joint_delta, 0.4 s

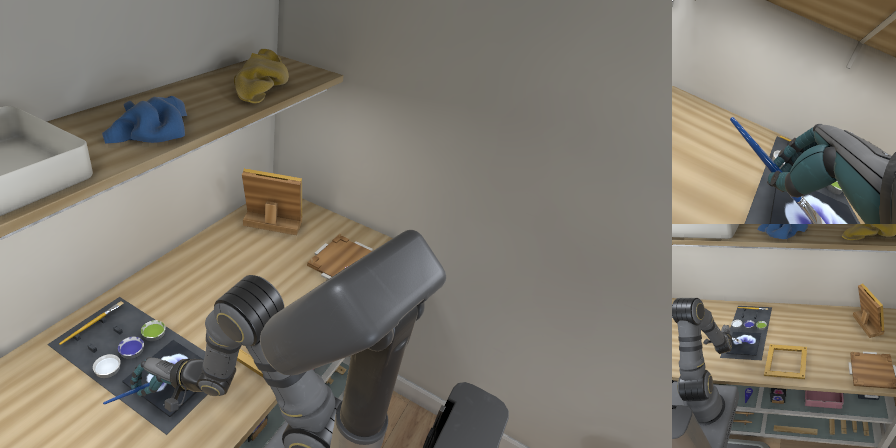R joints -9 26 -13 140 -21 -52 39, 490 50 89, 42 38 -83, 91 -15 39, 6, tips 13 30 104, 17 48 105, 3 48 105. Torso joints 546. Base. Camera -147 433 1049, 38 -72 -58, -84 -53 10

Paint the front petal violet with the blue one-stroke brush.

R502509501496494494501494t500510497i500495498m500496498
